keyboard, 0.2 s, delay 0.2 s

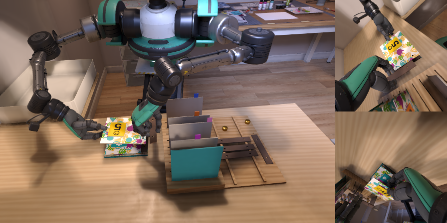R -241 497 507, 100 8 2, -8 100 -5, 0, tips 15 41 124, 23 53 125, 6 53 125, -10 43 56, -22 42 51. L -64 459 461, 24 97 1, 97 -24 4, 18, tips 14 -31 124, 23 -64 125, 6 -63 125, -11 -43 56, -22 -42 51. Base. Camera 570, -2 64 77, 100 3 0

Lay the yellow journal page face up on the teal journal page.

L> x15
